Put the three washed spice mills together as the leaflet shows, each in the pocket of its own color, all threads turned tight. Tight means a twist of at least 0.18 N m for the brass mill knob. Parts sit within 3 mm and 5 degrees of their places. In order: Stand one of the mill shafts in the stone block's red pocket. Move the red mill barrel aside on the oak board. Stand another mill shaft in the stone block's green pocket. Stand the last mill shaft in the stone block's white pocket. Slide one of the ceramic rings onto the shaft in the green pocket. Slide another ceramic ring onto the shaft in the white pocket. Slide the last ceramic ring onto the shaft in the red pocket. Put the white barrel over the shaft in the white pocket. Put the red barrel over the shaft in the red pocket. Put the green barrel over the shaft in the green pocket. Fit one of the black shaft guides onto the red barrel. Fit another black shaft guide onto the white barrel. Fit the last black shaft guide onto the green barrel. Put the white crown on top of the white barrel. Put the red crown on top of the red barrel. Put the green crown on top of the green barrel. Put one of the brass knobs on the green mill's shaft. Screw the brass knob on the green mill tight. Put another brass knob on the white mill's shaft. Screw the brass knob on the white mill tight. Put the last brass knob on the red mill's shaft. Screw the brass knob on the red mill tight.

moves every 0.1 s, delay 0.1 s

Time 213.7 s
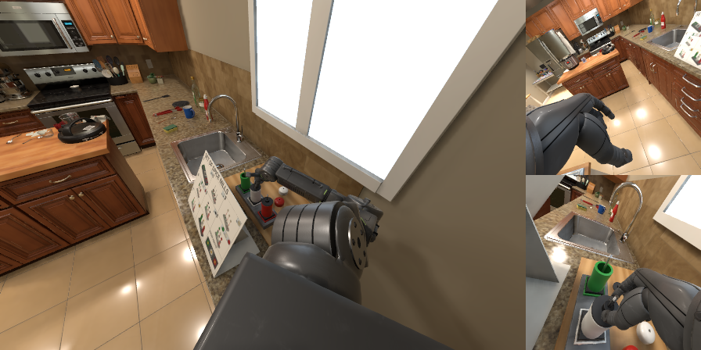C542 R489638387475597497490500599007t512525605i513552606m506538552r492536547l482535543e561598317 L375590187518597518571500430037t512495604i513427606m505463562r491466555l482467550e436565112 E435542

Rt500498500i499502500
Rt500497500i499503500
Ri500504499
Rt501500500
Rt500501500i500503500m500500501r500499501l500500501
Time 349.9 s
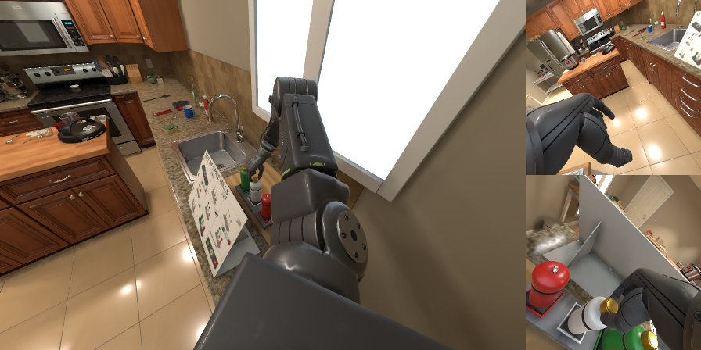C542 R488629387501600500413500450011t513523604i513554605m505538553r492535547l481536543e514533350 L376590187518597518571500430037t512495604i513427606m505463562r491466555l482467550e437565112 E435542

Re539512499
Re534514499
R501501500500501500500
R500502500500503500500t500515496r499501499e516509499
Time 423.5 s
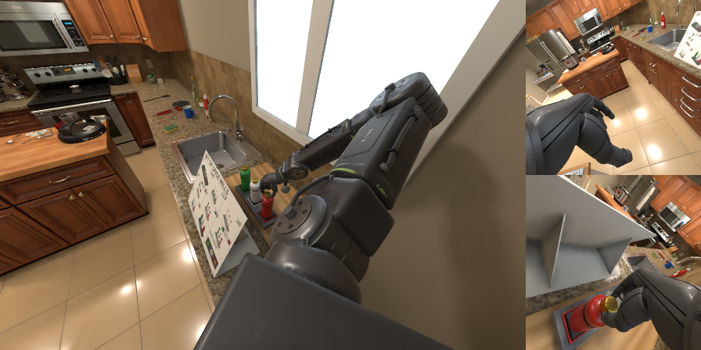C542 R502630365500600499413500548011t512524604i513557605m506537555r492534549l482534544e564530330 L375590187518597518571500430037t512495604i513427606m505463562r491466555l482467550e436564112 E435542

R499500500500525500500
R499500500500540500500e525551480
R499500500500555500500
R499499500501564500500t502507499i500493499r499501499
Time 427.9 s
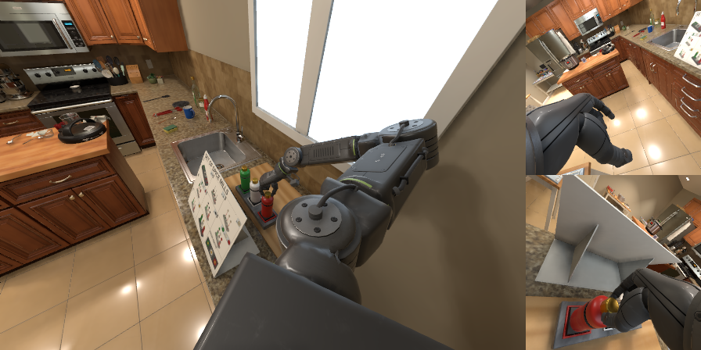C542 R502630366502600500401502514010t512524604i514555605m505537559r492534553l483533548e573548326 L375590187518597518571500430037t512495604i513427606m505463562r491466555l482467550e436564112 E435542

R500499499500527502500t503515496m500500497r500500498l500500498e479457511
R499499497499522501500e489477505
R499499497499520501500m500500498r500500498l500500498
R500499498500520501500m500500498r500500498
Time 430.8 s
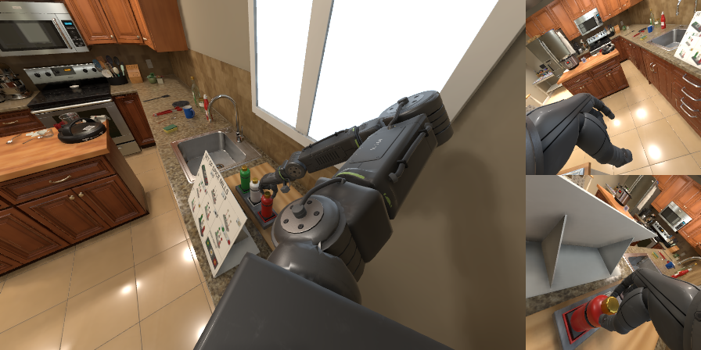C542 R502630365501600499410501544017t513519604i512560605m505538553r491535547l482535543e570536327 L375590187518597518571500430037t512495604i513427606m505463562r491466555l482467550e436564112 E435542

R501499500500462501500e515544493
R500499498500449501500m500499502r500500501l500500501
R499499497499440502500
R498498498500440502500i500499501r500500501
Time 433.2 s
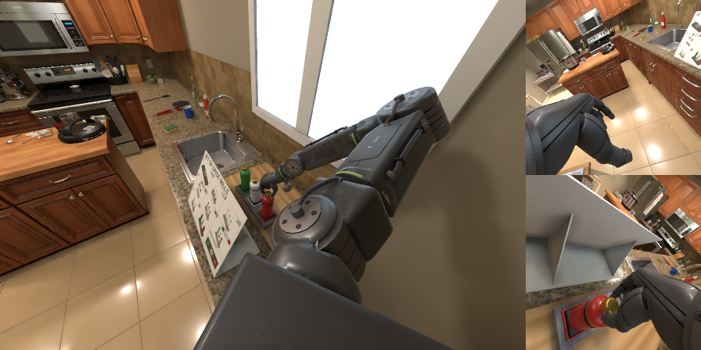C542 R502630365502600500409501541010t512523604i513555605m506536555r492533551l482533546e568535328 L375590187518597518571500430037t512495604i513427606m505463562r491466555l482467550e436564112 E435542

R501499499500523501500m500501498l500501498e523530483
R502500500501535500500r500501498e525544480
R501500500501550500500l500501499
R500500501501561500500i502488497
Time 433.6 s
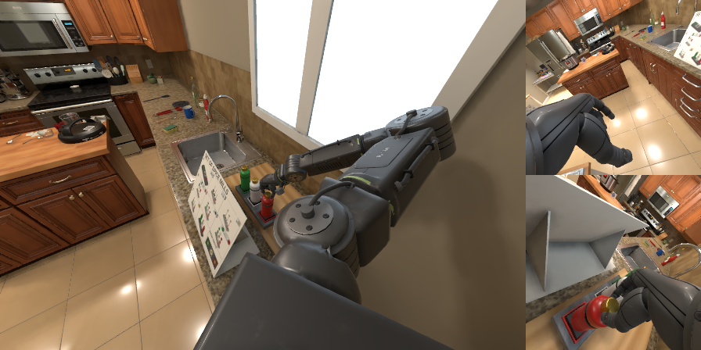C542 R502630365501600499424502565010t512523604i513555605m506537553r492534548l482534544e573542324 L375590187518597518571500430037t512495604i513427606m505463562r491466555l482467550e436564112 E435542

R500499502502563501500t503513496i502486496r500501499
R500499502502548500500t503514496
Rr500501500
Rr499501500
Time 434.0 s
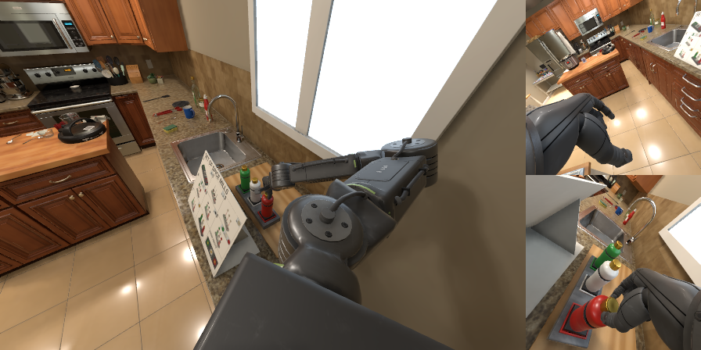C542 R501630365500600500476500597010t513524604i513555605m506537553r492535547l482535543e576557322 L375590187518597518571500430037t512495604i513427606m505463562r491466555l482467550e436564112 E435542

R501499500
R502499499500501500500
hold
R501499499
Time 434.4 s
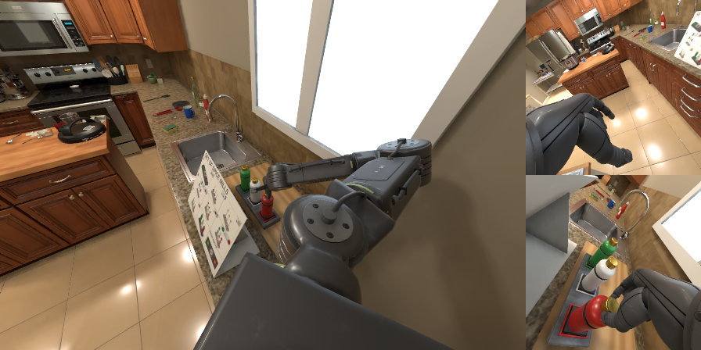C542 R501630365501600500481500598010t513524604i513555605m506537553r491535547l482535543e574558324 L375590187518597518571500430037t512495604i513427606m505463562r491466555l482467550e436564112 E435542

hold
Rt501507498i501493498
R500499500499498500500t500501500i500500501
R500499499499490500500t500499500i500501500
R500499499500476500500t500498500i500501500
R501500499500460500500t500498500i500501499
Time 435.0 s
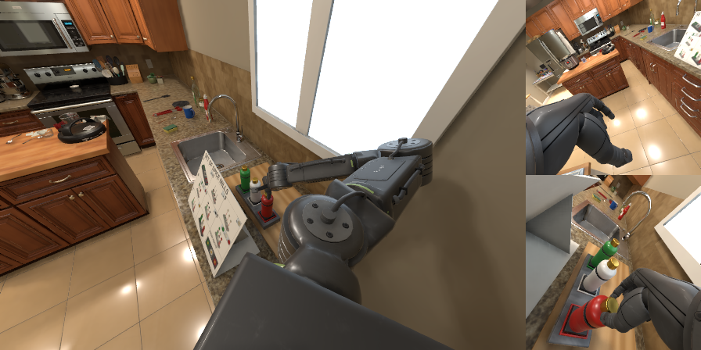C542 R501630365501600499476501597013t513522604i512558606m506537553r491535547l482535543e575557324 L375590187518597518571500430037t512495604i513427606m505463562r491466555l482467550e436564112 E435542

R502500499500446501500t500498500i500501500
R502499500500445501500e494455504
R501498501501455502500
R500497502501467502500i500500499e485466512
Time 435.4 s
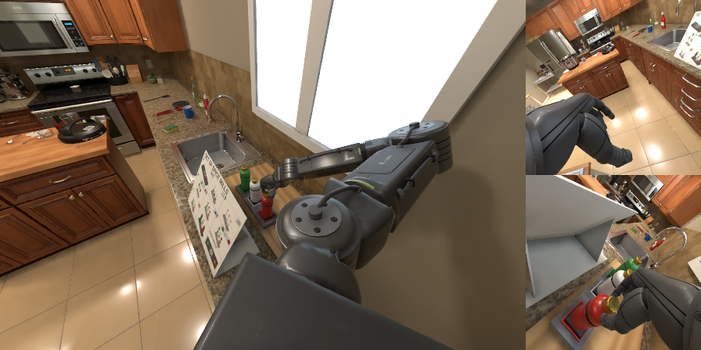C542 R501630365501600499429502571016t513520604i512560606m506537553r491535547l482535543e575548322 L375590187518597518571500430037t512495604i513427606m505463562r491466555l482467550e436564112 E435542

R500498501500475501500
R501499501501479500500e476468517
R501500502501480500500m500500501r500500501l500500501e489489509
R500500501501479500500
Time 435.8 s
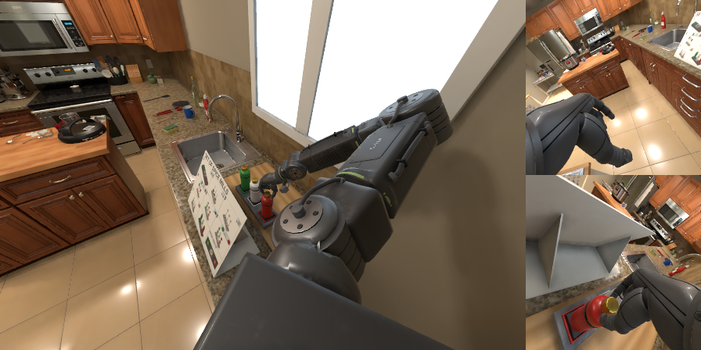C542 R502630365501600499412501547016t513520604i512560605m506537553r491535547l482535543e569536327 L375590187518597518571500430037t512495604i513427606m505463562r491466555l482467550e436564112 E435542

R500500500500470501500
R500499498499458501500t500499500i500500501m500499504r500500501l501498502
R499499497499446502500m500500505r501497503l500499502
R498498497499437502500m500500505
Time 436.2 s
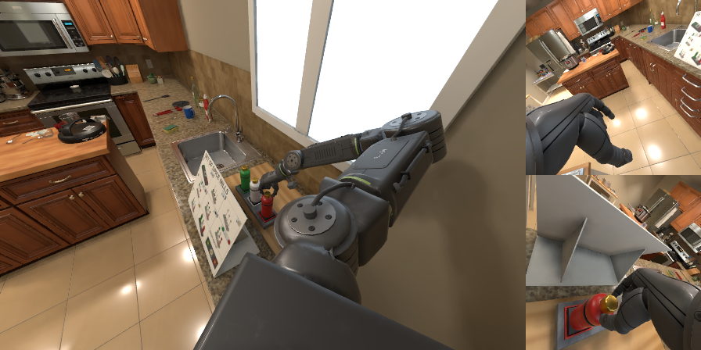C542 R502630366502600500401502516016t513520604i512561605m505537556r491535549l482533545e572544326 L375590187518597518571500430037t512495604i513427606m505463562r491466555l482467550e436564112 E435542

R498498499500444502500m500500503r500498503l500500501
R498498500500462501500m500499503l501500501
Rm500500502r500501504l501499504
Rm500500502r500500502l500500501
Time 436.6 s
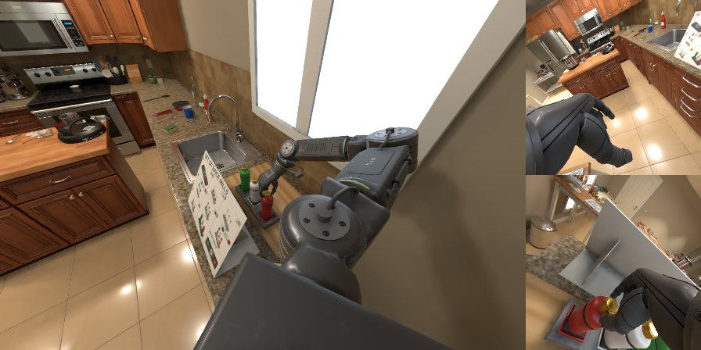C542 R501630365500600500408500461016t513519604i512560606m506536560r492532552l482533547e569554329 L375590187518597518571500430037t512495604i513427606m505463562r491466555l482467550e436564112 E435542

Rr500500501l500500501
Rr500501501l500500501
Rt500502501i500496500
R501500499500501500500t500504501i500494500
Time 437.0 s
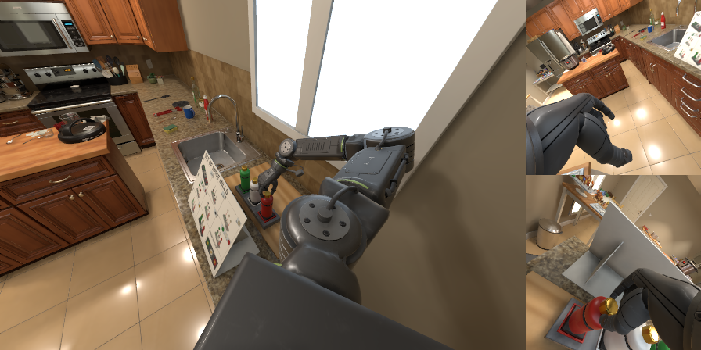C542 R501630365500600500409500458016t513519604i512560606m506536562r492533555l482533549e568555331 L375590187518597518571500430037t512495604i513427606m505463562r491466555l482467550e436564112 E435542

R501500499501503500500t500504500i501494500l500500501
R502500499501504500500t500502500i501497500
R502500499501507500500t500507498i501493498
R502500499500518500500t501513497i502487496m500500498r500500498l501500498
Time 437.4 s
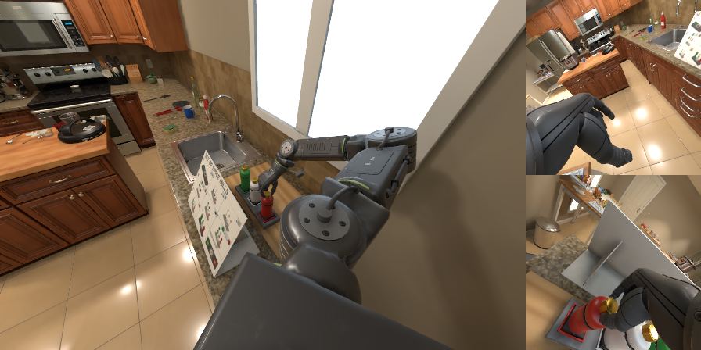C542 R501630365500600500408500461013t513521605i513557606m506536562r492534555l482533550e569555330 L375590187518597518571500430037t512495604i513427606m505463562r491466555l482467550e436564112 E435542

R501500499500532500500t501517495i502483494m500500497
R501500499500547500500t502516495r500500497
R502500500500556500500t503516495i502484495m500500497l501500498
R502499499500549501500r500500498
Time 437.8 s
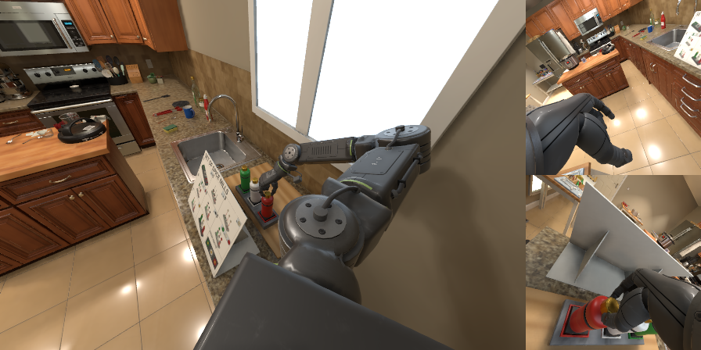C542 R502630365501600500400501496010t511523604i513555605m506536559r492534553l483533548e572552327 L375590187518597518571500430037t512495604i513427606m505463562r491466555l482467550e436564112 E435542

R501499499500537502500m500500497r500500498l500500498
R500499500501526501500e485463508
R499500499500520501500t504516496m500500497r500500498l500500498
R499500498500518501500e489482506
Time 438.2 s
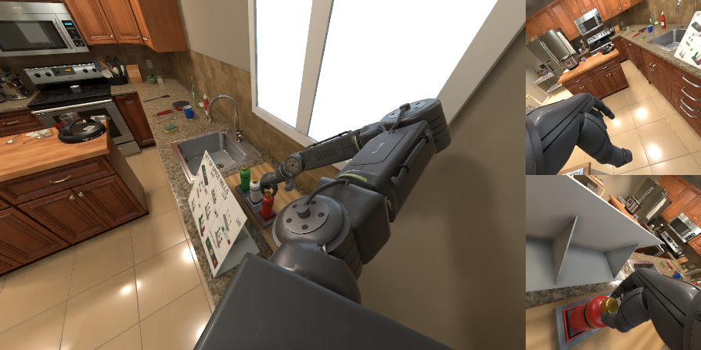C542 R502630366501600501407501537010t512523604i513555605m506537556r492534551l482533546e571539326 L375590187518597518571500430037t512495604i513427606m505463562r491466555l482467550e436564112 E435542

R499499497499517501500m500500498r500500498l500501498
R501499498500518501500
R502500499500528500500e524536482
R502500500500543500500t504516495m500501499r500501499l500501499
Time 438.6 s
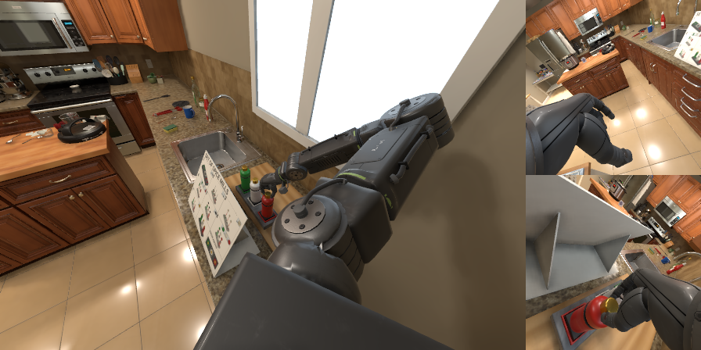C542 R502630365501600500416501554010t512523605i513555605m506537554r492534549l482534544e571537326 L375590187518597518571500430037t512495604i513427606m505463562r491466555l482467550e436564112 E435542

R501500501500557500500
R500499502501565501500
R500499501502555501500
R500499501502535500500r499501499
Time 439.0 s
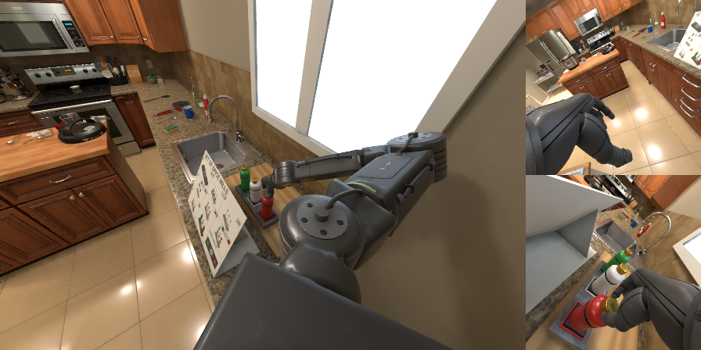C542 R501630365500600499460501592010t513523604i513555605m506538553r492534548l482535543e576553322 L375590187518597518571500430037t512495604i513427606m505463562r491466555l482467550e436564112 E435542

hold
hold
R501499499
hold
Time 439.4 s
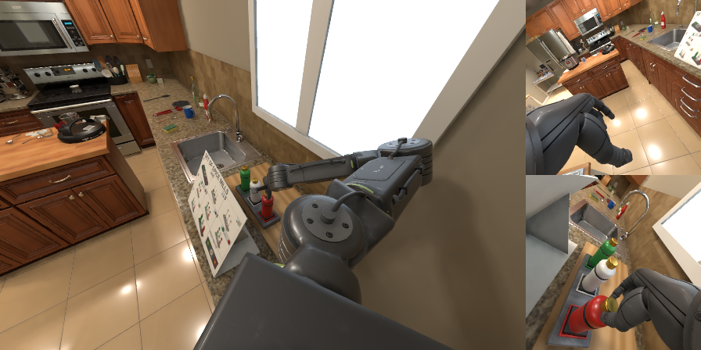C542 R502630365500600500481500598011t513523604i513555605m506538553r491535547l482535543e575557324 L375590187518597518571500430037t512495604i513427606m505463562r491466555l482467550e436564112 E435542

hold
R500499499500499500500t502511497i501489497r500501500
R500499500499496500500t500503499i500497499r500501500
R500499499499483500500t500499500i500501500r500499500
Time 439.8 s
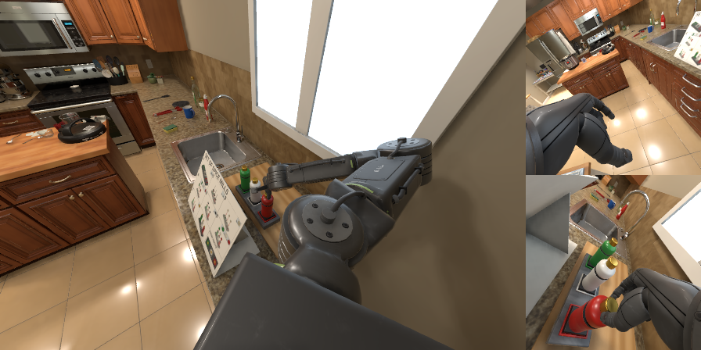C542 R501630365500600500480500598011t513523604i512555605m506538553r491536547l482535543e574557324 L375590187518597518571500430037t512495604i513427606m505463562r491466555l482467550e436564112 E435542

R501499499500469500500t500499500i500501500r500499500
R502500499500453500500t500498500i500501500
R502500499500444501500t500498500i501501500e497456501
R501499500500449501500t500497500i501502500e490455508
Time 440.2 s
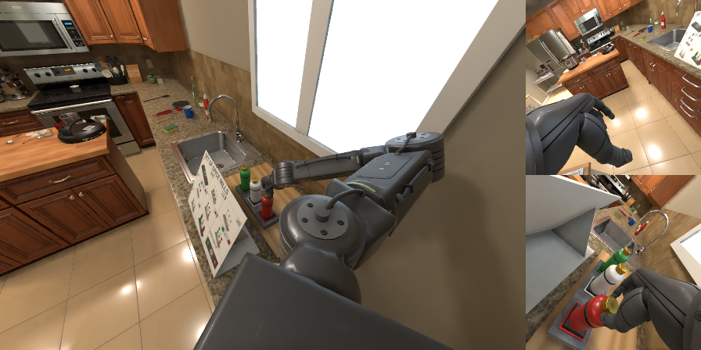C542 R501630365501600499448501585015t513521604i512558606m506538553r492535547l482535543e576553322 L375590187518597518571500430037t512495604i513427606m505463562r491466555l482467550e436564112 E435542

R500498501501460502500e485461512
R500498501501471502500i500501500e480466515
R500499501501476501500e475464518
R502499502501479500500e487484510
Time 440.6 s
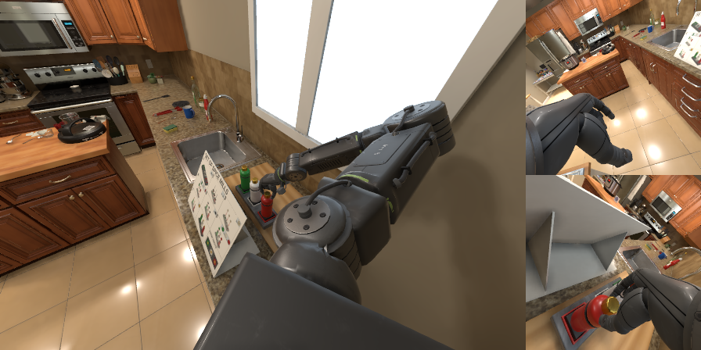C542 R501630365500600499416501554018t513518604i513561606m506538553r492535547l482535543e572540325 L375590187518597518571500430037t512495604i513427606m505463562r491466555l482467550e436564112 E435542

R501499502501479500500
R501500501500471500500
R500499498500458501500m500499504r500500502l500499502
R499499497499446501500m500500505r500499505l500499504
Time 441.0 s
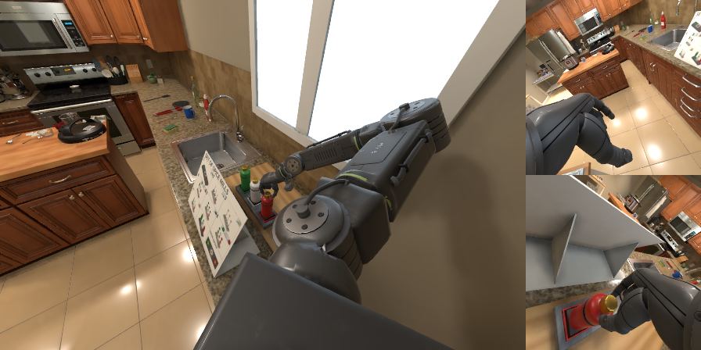C542 R502630366502600500405502531018t513518604i513561606m506538553r492535547l482535543e571539326 L375590187518597518571500430037t512495604i513427606m505463562r491466555l482467550e436564112 E435542

R498498497499437502500m500500505
R498498499499442502500i500499499m500500504l500499503
R498498500500460502500l500500501
Rr500500502l501500501
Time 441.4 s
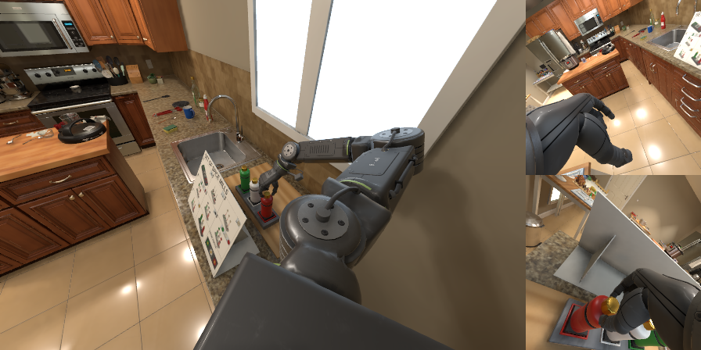C542 R501630365500600500405500469018t513518604i513560605m506537559r492534552l482533547e571554328 L375590187518597518571500430037t512495604i513427606m505463562r491466555l482467550e436564112 E435542

Rm500500502l501500501
hold
Rm499500502r500500502l500500501
Rt500502500l500500502
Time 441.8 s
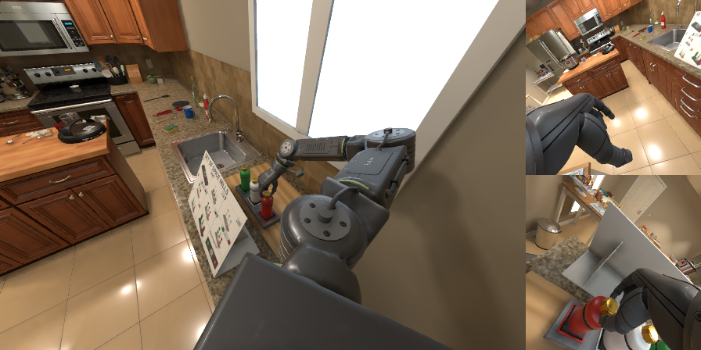C542 R501630365499600500409500459018t513518604i513560605m506537561r492534554l482533548e569555330 L375590187518597518571500430037t512495604i513427606m505463562r491466555l482467550e436564112 E435542

R501500499500501499500t500505500i500497501
R501500499500502499500
R501500499500504499500t500505500i500496500
R501500499500506500500t499500500i500494500
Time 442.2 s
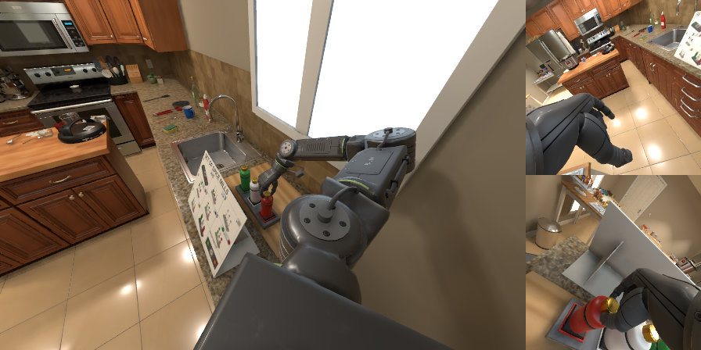C542 R502630365500600500408500460013t513522605i513559606m505537562r492534555l482533550e569555330 L375590187518597518571500430037t512495604i513427606m505463562r491466555l482467550e436564112 E435542

R500500499500517500500t500502499i500496499
R501500499500530500500t501507498i501491498m500500499r500500499l500500499
R501500500500546500500t502514496i502488496m500500497r500500497l500500498
R502500500501556500500t502515496i502487496l501500498
